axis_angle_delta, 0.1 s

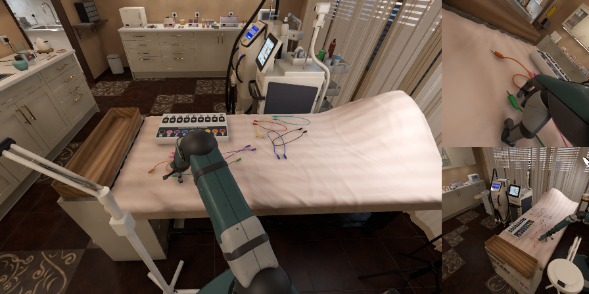R 720 -29 1, 0 0 -100, 100 -7 0, 34, tips 14 13 111, 16 81 112, 7 43 74. Base. Head -31 41. Camera 12 129 809, 65 -39 -65, -52 -85 0

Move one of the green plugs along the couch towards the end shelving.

position: -0.1 0.1 -0.1; rotation: -0.22 0.92 0.33 0.1; gripper: 3.7; thumb: 0.0 -0.3 0.1; index: 0.0 0.1 0.0; middle: 0.0 0.0 0.0
base: 0.0 0.0 0.0
head: 0.1 0.0
